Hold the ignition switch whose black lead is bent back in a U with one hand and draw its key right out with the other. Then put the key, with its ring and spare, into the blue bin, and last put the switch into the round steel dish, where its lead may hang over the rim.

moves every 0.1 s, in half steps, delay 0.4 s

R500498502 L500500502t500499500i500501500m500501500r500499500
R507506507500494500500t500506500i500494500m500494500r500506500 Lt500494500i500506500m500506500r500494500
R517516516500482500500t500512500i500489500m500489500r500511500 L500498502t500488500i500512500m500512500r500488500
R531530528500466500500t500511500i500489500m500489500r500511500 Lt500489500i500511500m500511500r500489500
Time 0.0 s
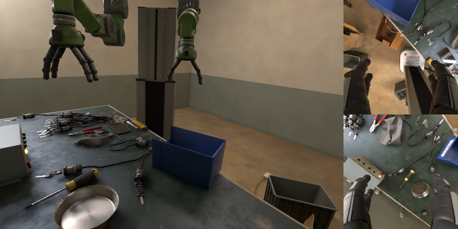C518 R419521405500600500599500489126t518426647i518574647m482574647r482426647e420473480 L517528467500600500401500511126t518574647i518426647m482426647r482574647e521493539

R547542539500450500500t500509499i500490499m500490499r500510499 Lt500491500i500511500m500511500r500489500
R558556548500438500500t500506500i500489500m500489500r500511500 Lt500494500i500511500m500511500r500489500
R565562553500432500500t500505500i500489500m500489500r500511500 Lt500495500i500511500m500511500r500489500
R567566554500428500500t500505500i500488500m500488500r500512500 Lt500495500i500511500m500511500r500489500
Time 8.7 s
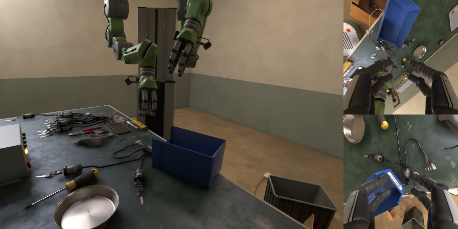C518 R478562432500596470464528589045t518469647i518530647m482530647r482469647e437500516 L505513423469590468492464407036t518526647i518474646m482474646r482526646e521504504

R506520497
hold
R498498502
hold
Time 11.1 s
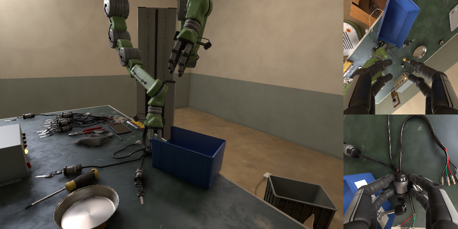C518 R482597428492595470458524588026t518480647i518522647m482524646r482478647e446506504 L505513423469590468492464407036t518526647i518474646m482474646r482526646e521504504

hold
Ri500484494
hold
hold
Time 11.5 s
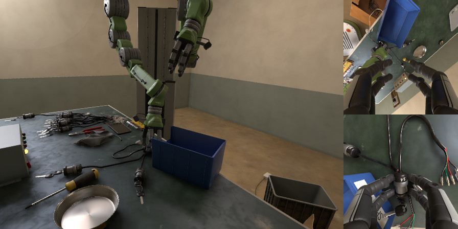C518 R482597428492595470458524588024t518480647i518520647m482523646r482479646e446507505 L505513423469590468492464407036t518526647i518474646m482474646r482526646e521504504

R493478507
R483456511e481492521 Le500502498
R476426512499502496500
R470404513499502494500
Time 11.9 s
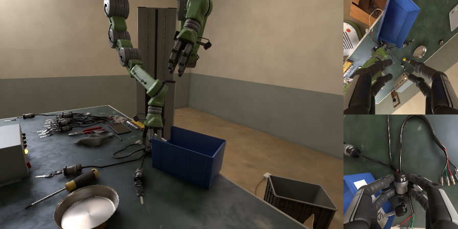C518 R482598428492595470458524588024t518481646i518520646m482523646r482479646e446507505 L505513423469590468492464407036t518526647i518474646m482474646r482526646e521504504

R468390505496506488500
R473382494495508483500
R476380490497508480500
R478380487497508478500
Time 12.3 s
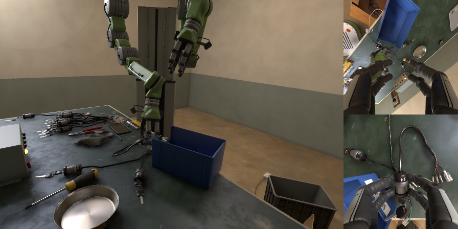C518 R478587430493595470459525588024t518481646i518520646m482522646r482479646e442505509 L505513423469590468492464407036t518526647i518474646m482474646r482526646e521504504

R479382485497510478500
R483382482497508478500 L496498503500498500500
R490386477497508480500 L481494505505492505500
R496394472499508480500 L462492506510484513500
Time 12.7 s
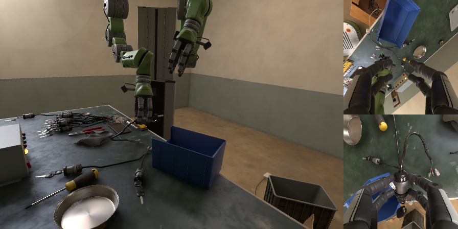C518 R473563429504594467467532589024t518481646i518520646m482522646r482479646e435502517 L505513423469590468492464407036t518526647i518474646m482474646r482526646e521504504

R499398470499508482500 L448492504513478518500
R502406471499506482500 L442490503515476520500
R503426477500504486500 L448490504515478518500
R500448486498504490500 L460492504510484515500
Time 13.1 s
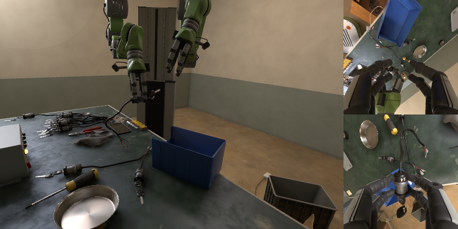C518 R471539425517592464478539590024t518481646i518520646m482522646r482479646e431498518 L502512423468589469497466406036t518526647i518474646m482474646r482526646e521504503

R499472494 L477494506505492509500
hold
hold
R501498504 L500500502500500500500
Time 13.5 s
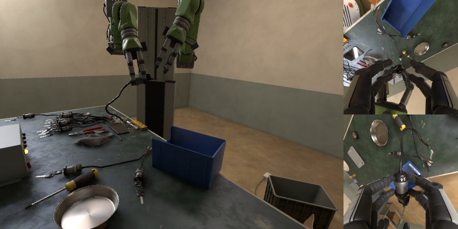C518 R471522419526589463486541590024t518481646i518520646m482522646r482479646e432492511 L491511423461588473516477404036t518526647i518474646m482474646r482526646e519505500

hold
hold
hold
hold
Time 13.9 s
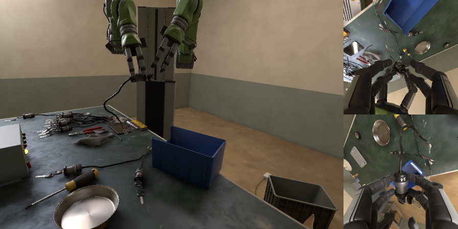C518 R471520418526589462488542590024t518481646i518520646m482522646r482479646e432491510 L489510424459587473519479404036t518526647i518474646m482474646r482526646e518505500

hold
L501498504
hold
hold
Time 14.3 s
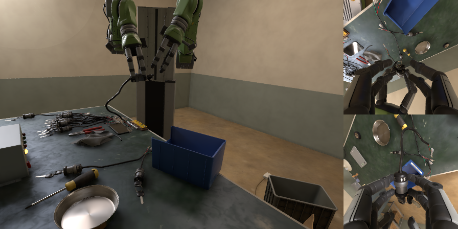C518 R472520418526589462488542590024t518481646i518520646m482522646r482479646e432491510 L489511424459587473519479404036t518526647i518474646m482474646r482526646e518505500

hold
R496498503500500502500
R486500498497500509500
R471504496495498519500
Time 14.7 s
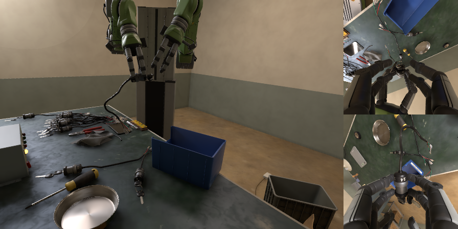C518 R472520418526589462488542590024t518481646i518520646m482522646r482479646e432491510 L489511424459587473519479404036t518526647i518474646m482474646r482526646e518505500

R454510491493498531500i500483493m500484495r500515495
R442510489490498542500
R433506486487498549500
R431502484488498550500
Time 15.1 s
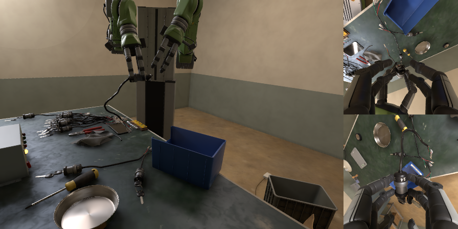C518 R469520418523589461486542590024t518481646i518520646m482522646r482479646e432491510 L489511424459587473519479404036t518526647i518474646m482474646r482526646e518505500

R431498486488498550500
R433490486488498550500
R437486485487498549500
R443482487489498544500
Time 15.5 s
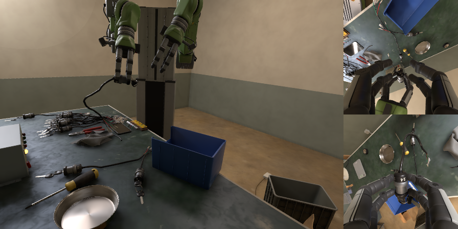C518 R456522415496589455471542586024t518481646i518520646m482522646r482479646e433490511 L489511424459587473519479404036t518526647i518474646m482474646r482526646e518505500

R458484490491500536500
R471488494494500525500
R486492498496500513500
hold
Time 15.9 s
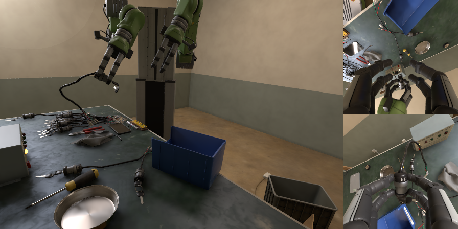C518 R442520411468579448456536582024t518481646i518520646m482522646r482479646e433490512 L489511424459587473519479404036t518526647i518474646m482474646r482526646e518505500

R499498504498500502500
hold
hold
R500498502
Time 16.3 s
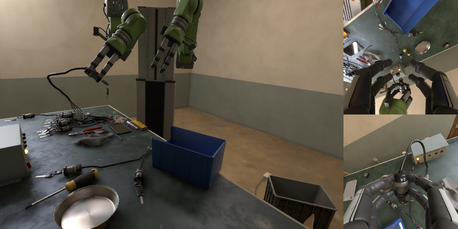C518 R437518409456571445451532581023t518481646i518520646m482522646r482479646e434491513 L489511424459587473519479404036t518526647i518474646m482474646r482526646e518505500

hold
hold
hold
hold
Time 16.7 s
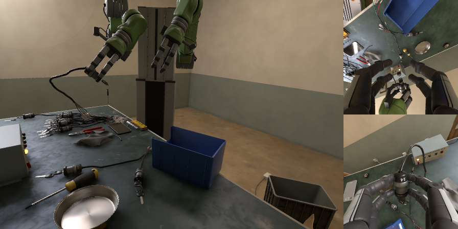C518 R436518409456571445450532581023t518481646i518520646m482522646r482479646e434491513 L489511424459587473519479404036t518526647i518474646m482474646r482526646e518505500

R511500506498500490500
R528502512499498478500
R545506517499498466500
R556508520497498456500
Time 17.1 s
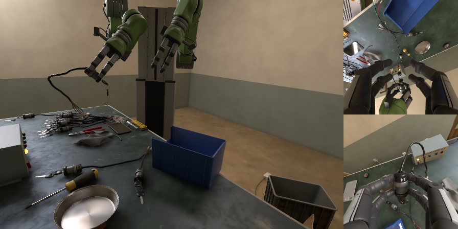C518 R437518409456571445450532581023t518481646i518520646m482522646r482479646e434491513 L489511424459587473519479404036t518526647i518474646m482474646r482526646e518505500

R564508522497500452500
R566506524496498450500
R568500522496498448500
R566494522496498448500
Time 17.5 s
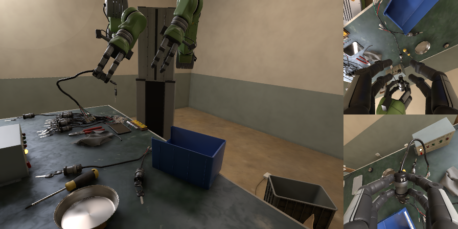C518 R444520411470577444456541580023t518481646i518520646m482522646r482479646e433492514 L489511424459587473519479404036t518526647i518474646m482474646r482526646e518505500

R562490521496498450500e487512522 Le500502498
R558486519497498454500
R545488515498498464500
R530492512498498474500
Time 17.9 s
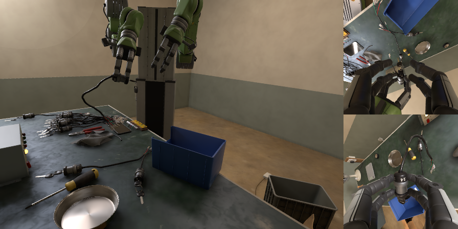C518 R459521415499581441474556578024t518481646i518520646m482522646r482479646e431495519 L489511424459587473519479404036t518526647i518474646m482474646r482526646e518505500

R513496508
R505496503
R500498502500500498500
hold
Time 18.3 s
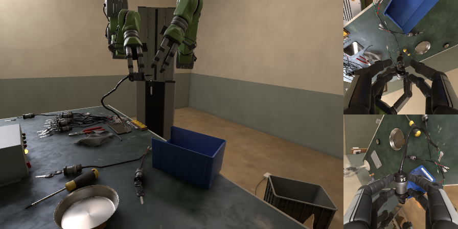C518 R471519419523577440490563577024t518481646i518520646m482522646r482479646e429498523 L489511424459587473519479404036t518526647i518474646m482474646r482526646e518506500

hold
hold
L494510499t500498500i500502500m500502500r500498500
L489520496t500494498i500507498m500507498r500493498
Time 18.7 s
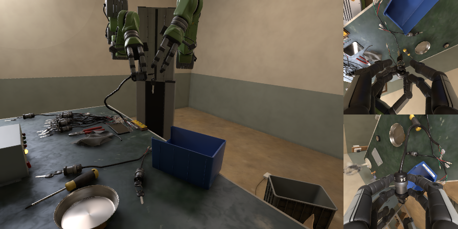C518 R472519419526575440493564577024t518481646i518520646m482522646r482479646e429499523 L489511424459587473519479404036t518526647i518474646m482474646r482526646e518506499

L487526492t500498500i500502500m500502500r500498500
L487528492502500500500
L487526492
L489522494
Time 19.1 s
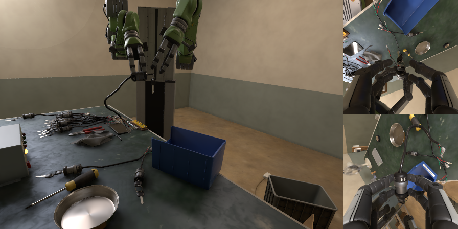C518 R472519419526575440493564577024t518481646i518520646m482522646r482479646e428499524 L489512423459587473519479404034t518525647i518475646m482475646r482525646e518506499

hold
L498502502
hold
Lt500497500i500502500m500502500r500498500
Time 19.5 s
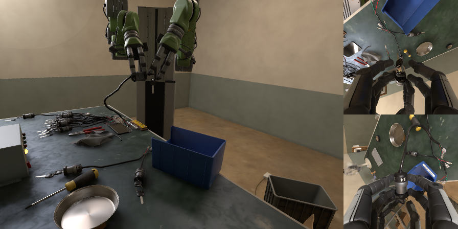C518 R472519419526575440493564577024t518481646i518520646m482522646r482479646e428499524 L486518421459588474518480404031t518524647i518477646m482477646r482523646e517509499

Lt500495500i500504500m500504500r500496500
Lt500495500i500504500m500504500r500496500
Lt500495500i500504500m500504500r500496500
Lt500495500i500504500m500504500r500496500
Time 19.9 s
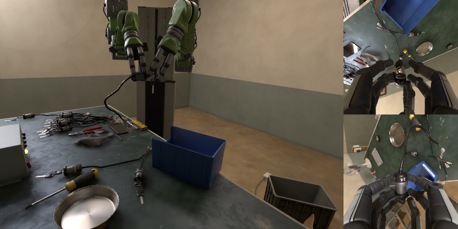C518 R472519419526575440493564577024t518481646i518520646m482522646r482479646e428499524 L486519421459588474519480404031t518524647i518477646m482477646r482523646e517510499

Lt500495500i500504500m500504500r500496500
Lt500495500i500504500m500505500r500495500
Lt500495500i500504500m500499500r500501500
Lt500495500i500504500m500499500r500501500
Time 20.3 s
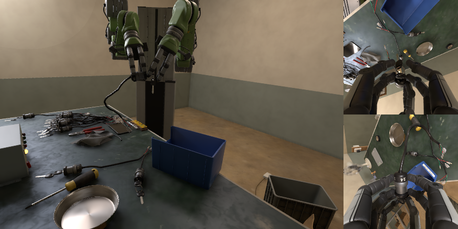C518 R472519419526575440493564577024t518481646i518520646m482522646r482479646e428499524 L486519421459588474519480404020t518517647i518481646m482481646r482519646e517510499

Lt500495500i500505500
Lt500495500i500505500
Lt500496500i500505500
Li500505500
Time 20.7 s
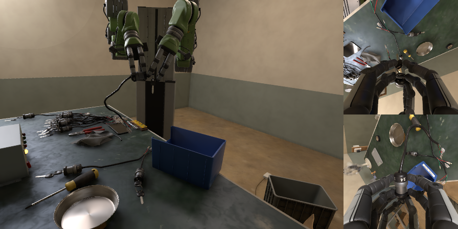C518 R472519419526575440493564577024t518481646i518520646m482522646r482479646e428499524 L486519421459588474519480404009t518511647i518486646m482482647r482518647e517510499

Li500505500
Lt500496498i500505498m500506498r500494498
Lt500493497i500508496m500510497r500490497
Lt500495498i500505497m500506498r500494498
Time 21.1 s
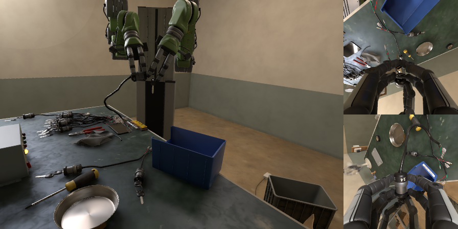C518 R472519419526575440493564577024t518481646i518520646m482522646r482479646e428499524 L486519421459588474519480404000t518505647i518491647m482481647r482519647e517510499

hold
hold
L505498503i500505498
L509496505t500497498
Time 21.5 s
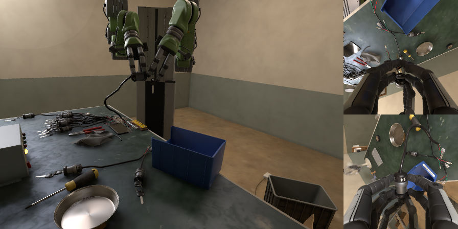C518 R472519419526575440493564577024t518481646i518520646m482522646r482479646e428499524 L486519421459588474519480404000t518504647i518492647m482483646r482517646e517510499

L513496506i500504498
L513496504
L513496504
L515496506
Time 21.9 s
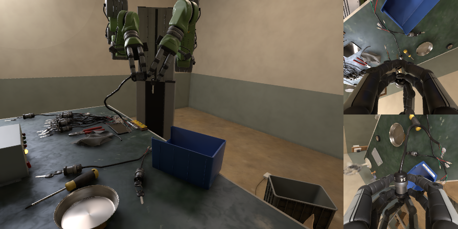C518 R472519419526575440493564577023t518481646i518520646m482522646r482479646e428499524 L486519421459588474518480404000t518504647i518492647m482483646r482517647e517510499

L517496507
L517496507
L521496507
L526494508t500498499
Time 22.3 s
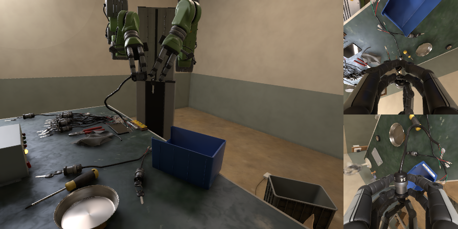C518 R472519419526575440493564577023t518481646i518520646m482522646r482479646e428499524 L489519421459588474519480404000t518504646i518492646m482483646r482517647e518510500

L530494510
L528496510
L517496505t500501501i500503501m500501502r500499502
hold
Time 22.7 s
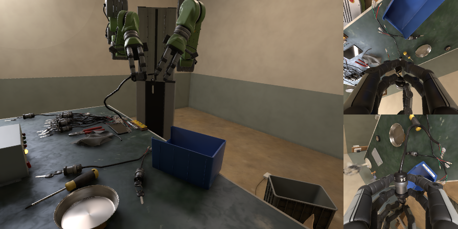C518 R472519419526575440493564577023t518481646i518520646m482522646r482479646e428499524 L493518422459588474519480404000t518504646i518492646m482487645r482514645e519509501

Li500503500m500502501r500498501
Lt500499499m500505500r500495500
L498498502500496502500t500504499i500496499m500502500r500498500
R497500505499506496500 L498496502507484505500t500510499i500491499m500495500r500505500
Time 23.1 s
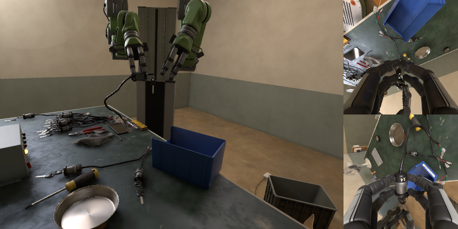C518 R472519419526575440493564577023t518481646i518520646m482522646r482479646e428499524 L498517423459588474519480404000t518506647i518492647m482488646r482513646e521508502

R495504505499512492500 L498494500516468510500t500514500i500486500m500488500r500512500
R492510503496516488500 L496492499529446516500t500516500i500484500m500484500r500515500
R490510502496520484500 L493492495538428520500
R488512502496522484500 L491490493544416524500t500505500r500507500
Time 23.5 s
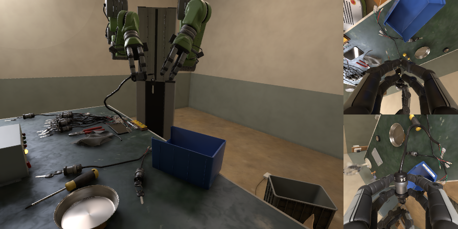C518 R472519419526575439493564577023t518481646i518520646m482522646r482479646e428499524 L498517423459587474521481404001t518509647i518491647m482491647r482510647e521509502

R488512502496522484500 L491488493548408525500
R488512504496522484500 L493488493551404527500
R488510504496520484500 L493488495548404525500
R490508504496516488500 L493486495548404523500
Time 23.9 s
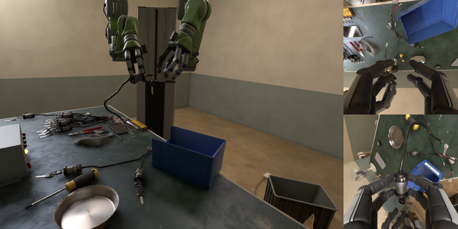C518 R470521419525572435509565575023t518481646i518520646m482522646r482479646e427501527 L497516422459588476560506420035t518526647i518475647m482475647r482524647e521508499

R494504503496512490500 L491486495550404523500
L493488493550402523500
R498500502500502498500 L493490493550402523500
L493488493550402521500
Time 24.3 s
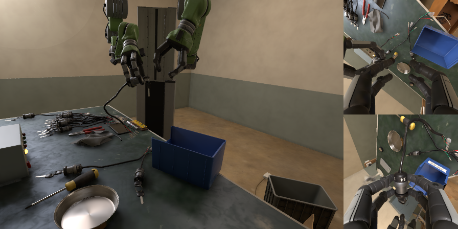C518 R468524419522567429527565571023t518481646i518520646m482522646r482479646e426504531 L495514420459589479591539484036t518526647i518474647m482474647r482526647e521505495

L489490494549406519500
L477498495541420516500
L463510498530436512500
L460518502517464507500
